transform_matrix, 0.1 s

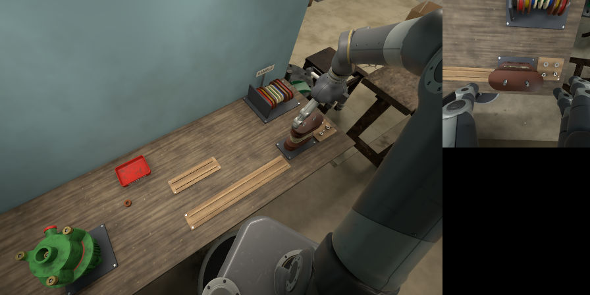R 611 124 225, 0 0 -100, 88 -48 0, 152, tips 0 -90 176, 30 108 169, 0 88 178, -30 108 169. Base. Head 29 60. Camera -2 189 846, 44 24 -87, 49 -87 0
matrix: 0.482 0.876 0.003 0.611 0.876 -0.482 0.000 0.124 0.001 0.003 -1.000 0.225; gripper: 0.152; thumb: 0.000 -0.090 0.176; index: 0.030 0.108 0.169; middle: 0.000 0.088 0.178; ring: -0.030 0.108 0.169
base: 0.000 0.000 0.000
head: 0.507 1.049

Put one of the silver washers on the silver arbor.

matrix: 0.482 0.876 0.001 0.611 0.876 -0.482 -0.001 0.124 0.000 0.002 -1.000 0.227; thumb: 0.000 -0.091 0.176; index: 0.030 0.123 0.158; middle: 0.000 0.089 0.178; ring: -0.030 0.122 0.158
